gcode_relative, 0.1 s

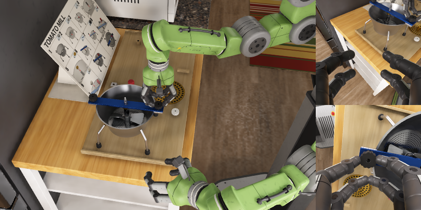R 489 -128 176, 0 0 -100, 99 -12 0, 21, tips 18 -18 146, 18 19 146, -18 5 142, -18 -6 142. L 535 167 222, 38 -72 -58, -88 -47 0, 44, tips 18 30 146, 18 -30 146, -18 -30 146, -18 30 146. Base. Camera 629 595 1003, -12 -64 -76, -98 19 0

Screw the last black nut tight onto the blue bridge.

T1 G91 G1 X-3.8 Y1.3 Z0.8 A0.1 B0.2 C-11.7 S6.7
T2 G91 G1 X0.0 Y0.0 Z0.0 A0.0 B0.0 C0.0 S44.5
